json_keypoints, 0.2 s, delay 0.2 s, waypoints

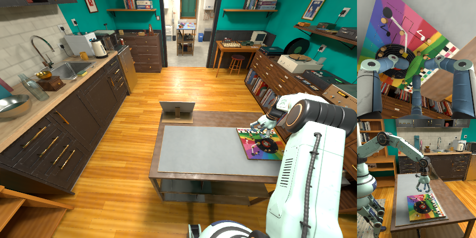R 559 -313 921, 1 0 -100, 100 7 1, 33, tips 0 -25 132, 21 13 132, -22 12 133. Base. Camera 50 212 1563, 70 2 -72, 3 -100 0
{"arm": {"points": [557.6, -313.8, 1041.5, 532.4, -315.3, 921.2, 585.4, -311.5, 921.8], "thumb": [0.0, -24.6, 132.3], "index": [20.7, 12.6, 132.4], "middle": [-21.5, 12.4, 132.9]}, "base": [0.0, 0.0, 0.000]}

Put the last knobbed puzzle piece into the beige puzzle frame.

{"arm": {"points": [500.7, -301.2, 1108.9, 473.1, -303.2, 989.1, 526.9, -299.1, 988.8], "thumb": [0.0, -24.7, 132.5], "index": [20.6, 12.6, 132.5], "middle": [-21.8, 12.4, 132.0]}, "base": [0.0, 0.4, 0.000]}
